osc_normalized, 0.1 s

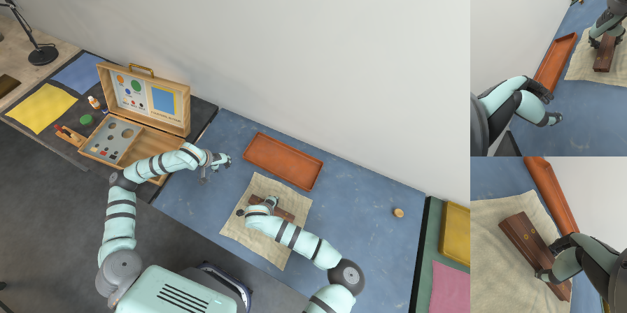R 529 -53 18, 0 -25 -97, 100 0 0, 32, tips 12 18 104, 17 63 105, 4 63 105. L 550 186 123, 0 0 -100, -87 49 0, 29, tips 12 -19 105, 18 -60 105, 4 -60 105. Base. Camera 268 -47 910, 40 24 -89, 49 -87 -1

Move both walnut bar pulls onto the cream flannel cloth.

[0.000, 0.000, 0.000, 0.000, 0.000, 0.000, 0.20, 0.006, -0.008, 0.000, 0.000, 0.013, 0.000, 0.000, 0.013, 0.000, 0.018, -0.033, -0.014, 0.001, 0.001, -0.061, 0.27, 0.000, 0.000, 0.000, 0.000, 0.000, 0.000, 0.000, 0.000, 0.000, 0.000, 0.000, 0.000]
